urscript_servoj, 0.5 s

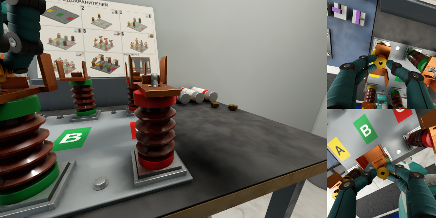R joints 130 38 -73 112 -72 90 52, 352 40 154, 1 0 -100, -62 -79 -1, 18, tips 0 -17 145, 12 18 146, -12 18 147. L joints 123 48 -81 63 -77 96 -46, 621 135 153, -1 0 -100, 1 -100 0, 20, tips 0 19 146, 12 -19 147, -12 -18 147. Torso joints 391. Base. Camera 180 -43 142, 85 -44 -30, -46 -89 0
servoj([2.2705, 0.6644, -1.2716, 1.9603, -1.2526, 1.5623, 0.9008]) # right
rq_move(219) # right
set_thumb([0.000, -0.017, 0.145]) # right
set_index([0.012, 0.018, 0.146]) # right
set_middle([-0.012, 0.018, 0.147]) # right
servoj([2.1532, 0.8318, -1.4051, 1.1075, -1.3473, 1.6721, -0.8107]) # left
rq_move(214) # left
set_thumb([0.000, 0.019, 0.146]) # left
set_index([0.012, -0.019, 0.147]) # left
set_middle([-0.012, -0.018, 0.147]) # left
set_torso([0.391])
set_base([0.000, 0.000, 0.0000])

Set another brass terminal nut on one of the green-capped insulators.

servoj([2.2606, 0.6620, -1.2787, 1.9668, -1.2656, 1.5543, 0.9051]) # right
rq_move(249) # right
set_thumb([0.000, -0.011, 0.143]) # right
set_index([0.012, 0.014, 0.145]) # right
set_middle([-0.012, 0.012, 0.145]) # right
servoj([2.1494, 0.8313, -1.3998, 1.1075, -1.3502, 1.6732, -0.8756]) # left
rq_move(247) # left
set_thumb([0.000, 0.011, 0.144]) # left
set_index([0.012, -0.012, 0.145]) # left
set_middle([-0.012, -0.013, 0.145]) # left
set_base([0.000, 0.000, -0.0001])
